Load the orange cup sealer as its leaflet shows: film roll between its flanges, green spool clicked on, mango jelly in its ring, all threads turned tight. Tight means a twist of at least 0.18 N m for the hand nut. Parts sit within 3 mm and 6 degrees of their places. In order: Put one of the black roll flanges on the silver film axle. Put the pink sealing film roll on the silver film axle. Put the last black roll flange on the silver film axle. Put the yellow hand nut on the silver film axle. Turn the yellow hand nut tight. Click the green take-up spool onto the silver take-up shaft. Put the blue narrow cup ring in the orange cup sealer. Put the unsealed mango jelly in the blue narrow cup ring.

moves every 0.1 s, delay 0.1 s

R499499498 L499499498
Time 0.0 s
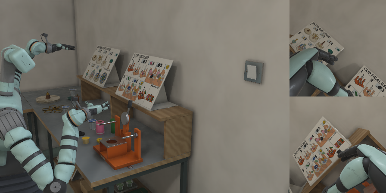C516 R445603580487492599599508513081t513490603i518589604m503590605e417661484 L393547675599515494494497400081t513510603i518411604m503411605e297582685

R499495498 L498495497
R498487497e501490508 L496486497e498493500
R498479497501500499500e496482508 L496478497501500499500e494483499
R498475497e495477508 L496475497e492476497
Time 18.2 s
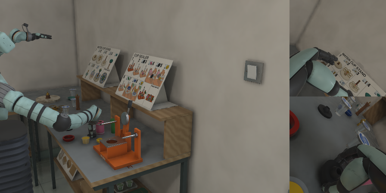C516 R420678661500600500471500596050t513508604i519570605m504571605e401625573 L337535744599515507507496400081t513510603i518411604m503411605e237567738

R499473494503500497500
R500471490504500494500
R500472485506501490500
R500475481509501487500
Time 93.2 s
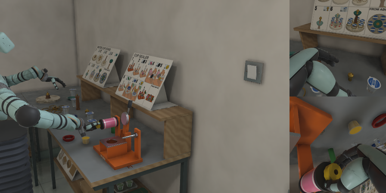C516 R438647617585500553452545575031t512514604i517558605m504557605e379611516 L355621736568570479469500405076t513505604i518417606m503416605e251616745

R502500498543501525500
R502500499546501526500
R501501500547501526500t505516497m500496499
R501501500548501527500
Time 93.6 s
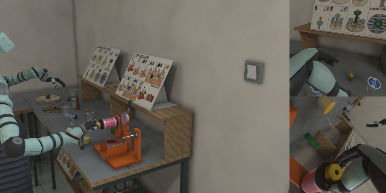C516 R438647616585501553449469581031t510516604i518560605m503560605e361644524 L355621736568570479469500405076t513505604i518417606m503416605e251616745

R501501500548501527500t506514498i499491498
R501501500547501527500
R501500501546501527500
R500500501546501527500i500488497m501493498
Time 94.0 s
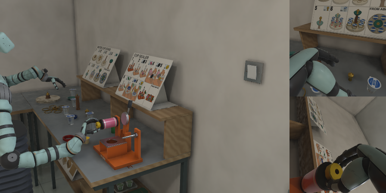C516 R438647616584500553473414543031t511517604i517561606m503561605e348662543 L355621736568570479470500405076t513505604i518417606m503416605e251616745

R500500501547501527500
R500500501547501527500
R500500501544501525500
R500500501528501516500
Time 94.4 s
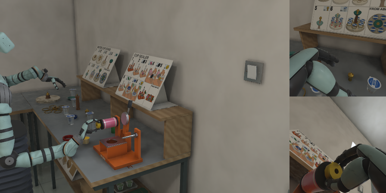C516 R438647616585500553514404476031t512517604i518561605m504560605e334669564 L355621736568570479470500405076t513505604i518417606m503416605e251616745

R500500501511500507500t503510498i499491498m500495499
R500500501504500503500t501503500i500497500m500498500
R500499502499500500500t500499500i500501500m500501500
R500498502481500489500t500498500i500501500m500501500
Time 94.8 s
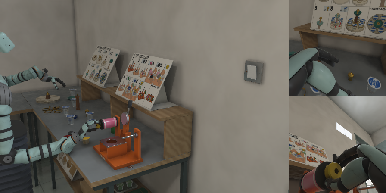C516 R438647616585500553525412460032t513517604i518562606m504561606e332670568 L355621736568570479470500405076t513505604i518417606m503416605e251616745

R500499501463500478500t500498500i500501500m500502500
R500500499455500474500t500498500i500502500m500502500
R500500498453500474500t500495500i500505500m500506499
R499499498453499474500t500495500i500505500
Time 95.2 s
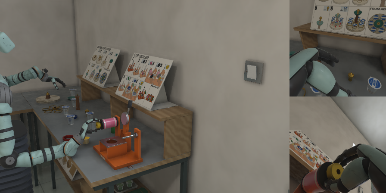C516 R439647617585500552487403522039t512514604i518565606m503565606e344665548 L355621736568570479470500405076t513505604i518417606m503416605e251615745

R499499498453499473500
R499499499453499473500m500501500
R500499499453499473500
R500498498453499473500
